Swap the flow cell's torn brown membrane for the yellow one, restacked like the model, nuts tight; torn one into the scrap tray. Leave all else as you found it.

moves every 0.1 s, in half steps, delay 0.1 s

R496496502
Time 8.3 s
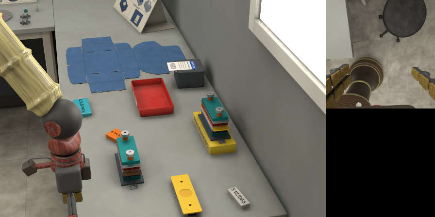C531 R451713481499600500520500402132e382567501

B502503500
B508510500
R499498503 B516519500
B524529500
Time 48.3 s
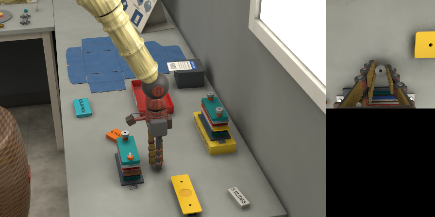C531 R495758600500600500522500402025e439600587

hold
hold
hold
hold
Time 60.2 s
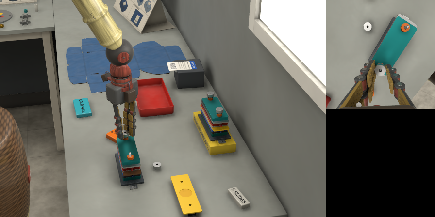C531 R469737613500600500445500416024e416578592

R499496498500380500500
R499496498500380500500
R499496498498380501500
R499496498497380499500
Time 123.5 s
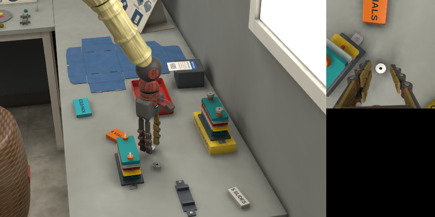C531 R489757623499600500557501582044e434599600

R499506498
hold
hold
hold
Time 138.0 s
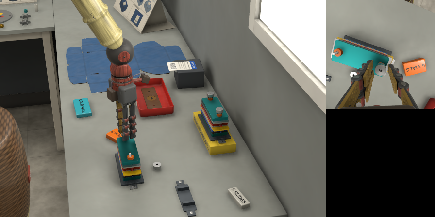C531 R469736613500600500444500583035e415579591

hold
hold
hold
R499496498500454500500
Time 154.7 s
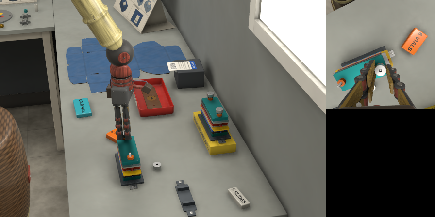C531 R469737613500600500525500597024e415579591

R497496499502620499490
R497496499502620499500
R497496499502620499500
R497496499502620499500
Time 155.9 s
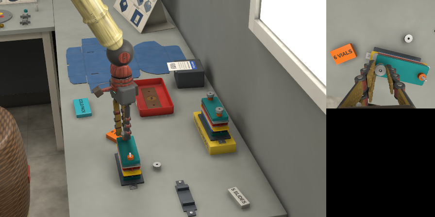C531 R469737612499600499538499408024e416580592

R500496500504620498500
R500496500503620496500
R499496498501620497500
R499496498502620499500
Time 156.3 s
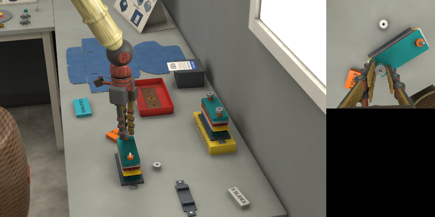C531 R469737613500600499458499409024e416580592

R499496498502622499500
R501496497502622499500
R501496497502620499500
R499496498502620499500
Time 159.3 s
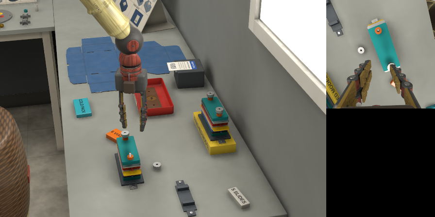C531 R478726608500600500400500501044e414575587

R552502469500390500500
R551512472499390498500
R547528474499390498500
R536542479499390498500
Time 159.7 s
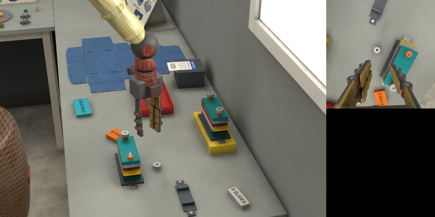C531 R489728603499600500427500431044e420579585

R528550485499390498500
R515556489499390498500
R508558494499396498500
R500552496499422498500
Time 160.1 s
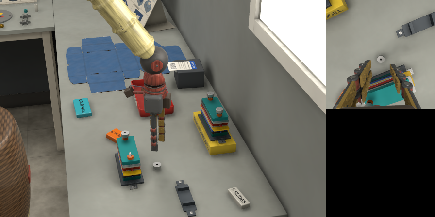C531 R494739600499600500495500400044e429587585

R499544498499452498500
R499528498499478498500
R497518499
R499506498
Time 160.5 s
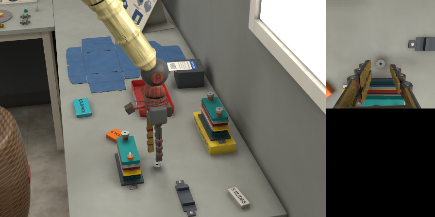C531 R495748600500600499526499403044e433593586

R496502497502500499500
hold
hold
hold
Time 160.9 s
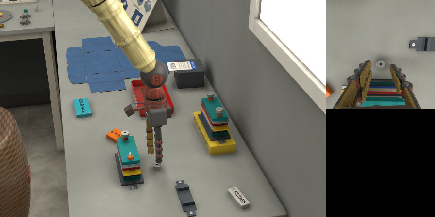C531 R494749600500600500526500403044e434593586

R499510498
R499524498
R496540497
R499542498500500500500
R499534498
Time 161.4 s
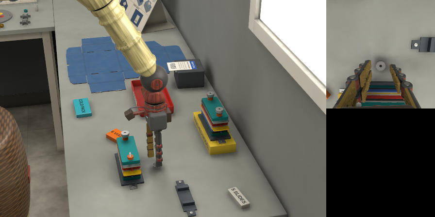C531 R494753600500600500526500403044e436597586

R499518498500500500475
R496506497
R496502497
hold
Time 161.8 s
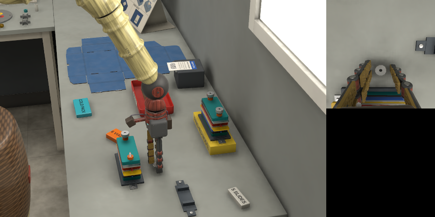C531 R494759600500600500526500403044e438601587

hold
hold
hold
hold
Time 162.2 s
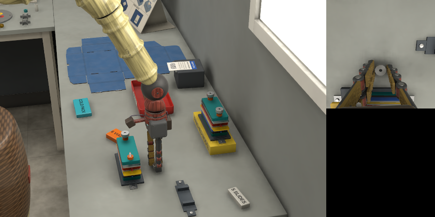C531 R494759600500600500526500403025e439601587

hold
R499496498500500500494
hold
hold
R497484499
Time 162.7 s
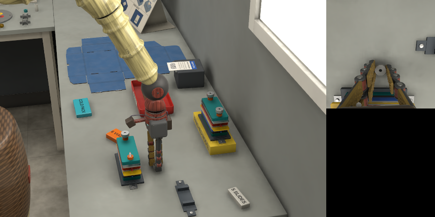C531 R494759600500600500526500403025e439601587

R497470499502496499500
R499454498502482499500
R496448497500462500500
R501442497498432501500
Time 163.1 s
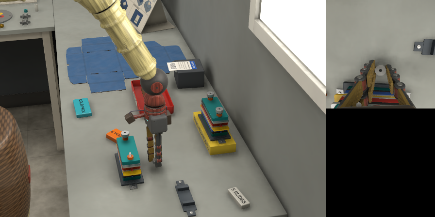C531 R494753600500600500534500406024e436597586

R499440498498410501500
R498440496500398500500
R493442494500396500500
R492444493500394500500
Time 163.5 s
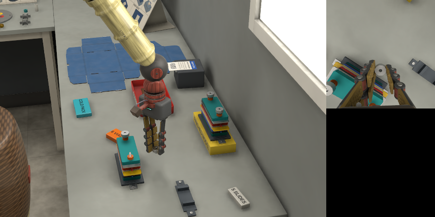C531 R494742600500600500582500443024e431590585

R489444490498394501500
R482446486498394501500
R476450482500394500500
R467462476500396500500
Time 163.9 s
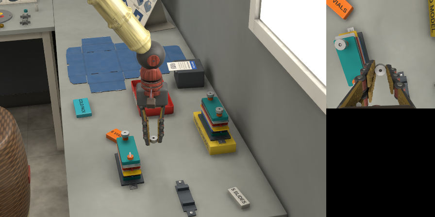C531 R491730598500600500597500522024e423581583

R461472469500396500500
R456484467498394501500
R456492467498394501500
R453500467498396501500
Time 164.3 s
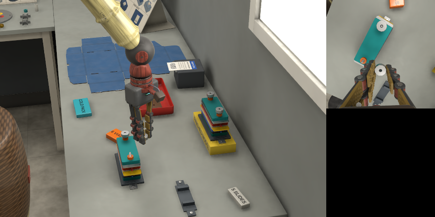C531 R484727593500600500565500576024e418577580

R456506467500404500500
R462514471500430500500
R472520478500458500500
R482520486498480501500
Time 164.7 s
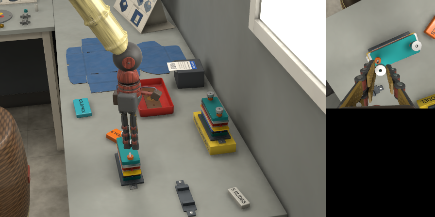C531 R476729587500600501513499599024e414575577

R493514494
R499504498
R497500499
hold
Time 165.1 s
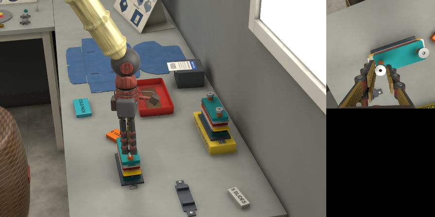C531 R475732586500600500507500600024e416576577

hold
hold
hold
R499498498
R499500498
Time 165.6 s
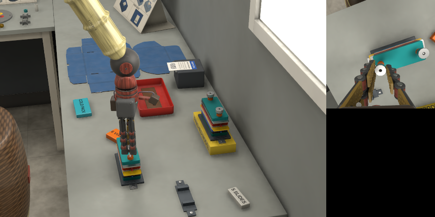C531 R475732586500600500507500600024e416576577

R497502499
R497504499
R499504498
R499506498
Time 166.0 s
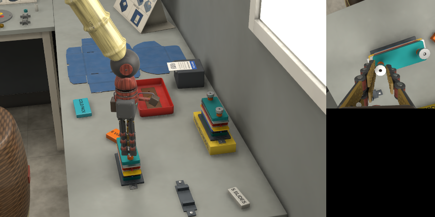C531 R475733586500600500507500600024e416577577

R499506498
R497506499
R499504498
R497504499
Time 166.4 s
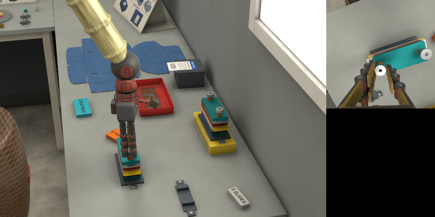C531 R475735586500600500507500600024e417578577

hold
hold
hold
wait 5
R499498498502546499500
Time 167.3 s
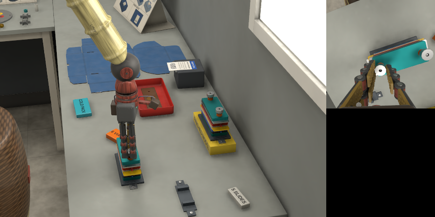C531 R475736586500600500507500600024e418578577

R499498498502592499500
R499498498502618499500
R499498498502620499500
R499500498502620499500
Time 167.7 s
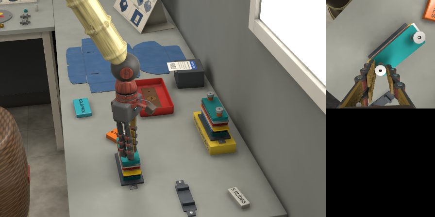C531 R475736586500600500563500578024e418578577

R499500498502620499500
R499498498502620499500
R500498500502620499500
R499498498502620499500
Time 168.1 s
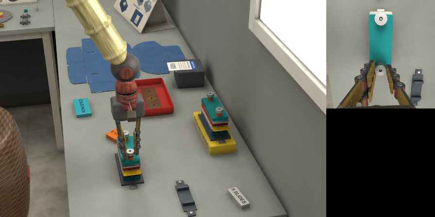C531 R475736586500600500600500505024e418578577

R499498498502620499500
R499498498502620499500
R499498498502620499500
R499498498502620499500
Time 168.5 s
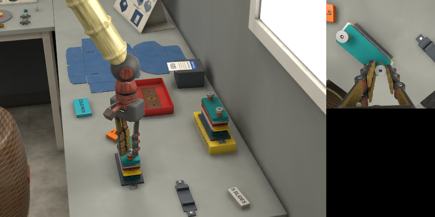C531 R475736586500600500578500437024e418578577

R500498500502620499500
R500498500502620499500
R500498500502620499500
R499498498502620499500
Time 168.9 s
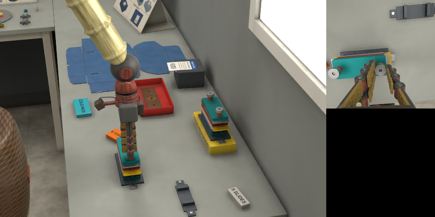C531 R475736586500600500506500400024e418578577

R499498498502620499500
R499498498502620499500
R499498498502620499500
R499498498502620499500
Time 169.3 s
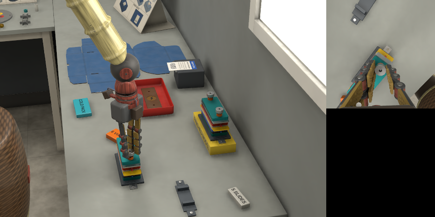C531 R474736586500600500430500428024e418578577

R499498498502620499500
R499498498502620499500
R499498498502620499500
R499498498502620499500
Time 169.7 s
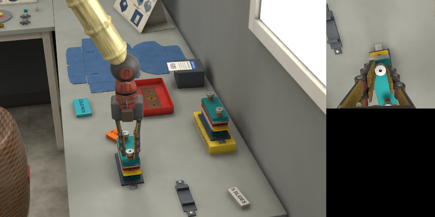C531 R474736586500600500400500504024e418578577

R499498498500620500510
R499498498500620500500
R499498498502612499500
R499498498502574499500
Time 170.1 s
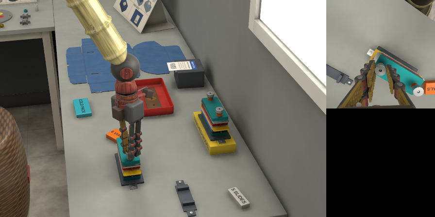C531 R475736586500600500436500576024e418578577

hold
R499498498500506500500
hold
hold
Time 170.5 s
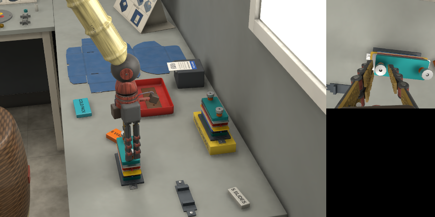C531 R475736586500600500464500593035e418578577

hold
hold
R497496499500454500500
R497498499500406500500
R497498499500382500500
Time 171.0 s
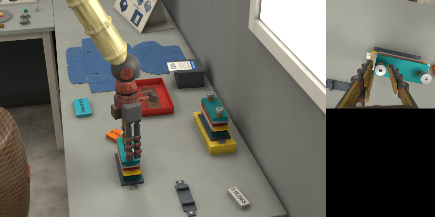C531 R475736586500600500446500584035e418578577

R498498496500380500500
R498496496500380500500
R499496498499380498500
R497496499499380498500
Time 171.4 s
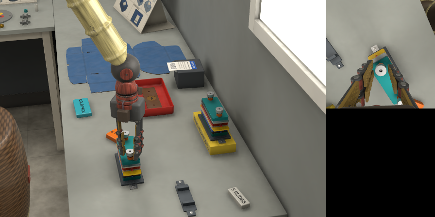C531 R475736586500600500401500517035e418579577

R497498499498380501500
R499498498498380501500
R499498498500380500500
R498496496500380500500
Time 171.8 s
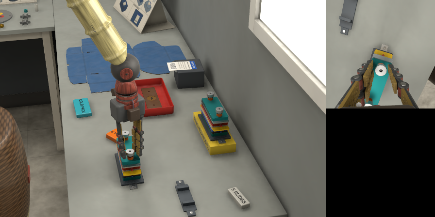C531 R475737586500600500421500438035e418579577

R496496497500380500500
R497496499500380500500
R499498498500380500500
R499498498499380498500
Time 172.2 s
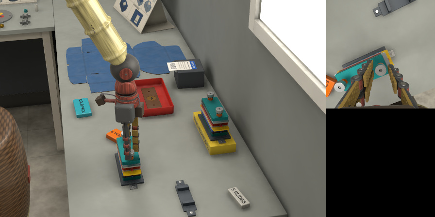C531 R474736586500600500493500400035e418578577

R499498498499380498500
R497496499497380499500
R499496498498382501500
R499496498498382501500
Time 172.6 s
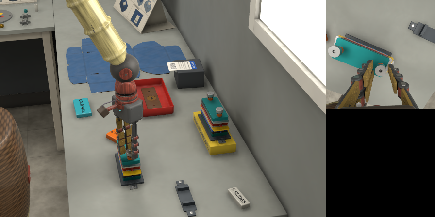C531 R475736586500600500569500428035e418578577

R499498498500380500500
R497498499500380500500
R496496497500380500500
R497496499500380500500
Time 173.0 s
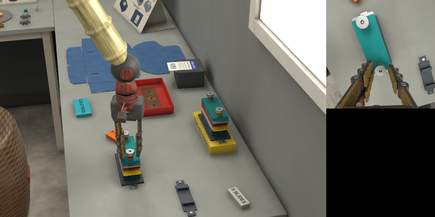C531 R475736586500600500600500502035e418578577

R499496498500380500500
R499498498499380498500
R499498498499380498485
R497498499500380500500
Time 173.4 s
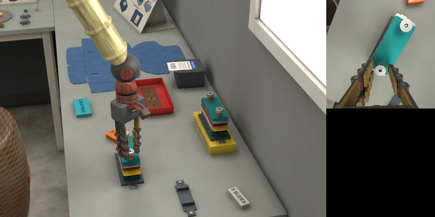C531 R475736586500600500565500576035e418578577

R497496499500388500500
R498496496500426500500
R498496496500478500500
R499498498500542500500
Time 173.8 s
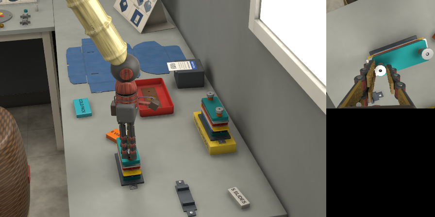C531 R475736586500600500508500600025e418578577

R499498498500590500500
R497498499500614500494
R497498499500620500500
R497498499502620499500
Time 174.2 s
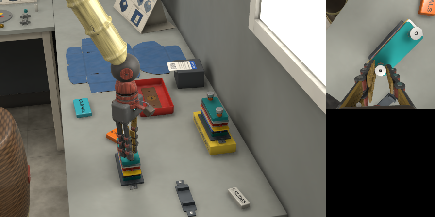C531 R475736586500600500563500578024e418579577

R497498499502620499500
R497498499502620499500
R497498499502620499500
R497498499502620499500
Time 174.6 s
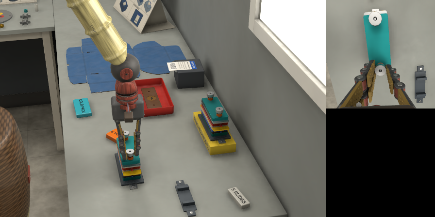C531 R475736586500600500600500506024e418578577

R497498499502620499500
R497498499502620499500
R497498499502620499500
R497498499502620499500
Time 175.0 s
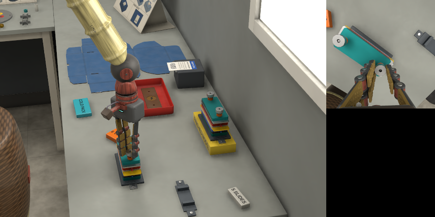C531 R475736586500600500571500430024e418578577

R500498500502620499500
R500498500502620499500
R500498500502620499500
R500498500502620499500
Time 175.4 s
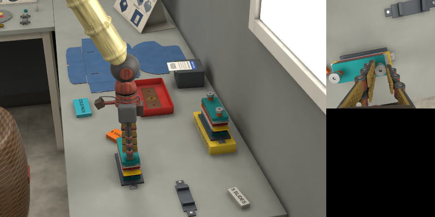C531 R474736586500600499496499400024e418579577

R500498500502620499500
R499498498502620499500
R499498498502620499500
R499498498501620497500
